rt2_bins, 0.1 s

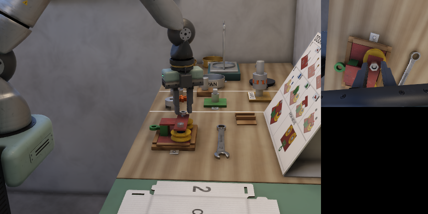R 283 -429 75, 0 0 -100, 34 -94 0, 26. Camera -811 -531 459, 94 14 -32, 14 -99 -4

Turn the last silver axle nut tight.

0 128 128 128 128 128 174 195
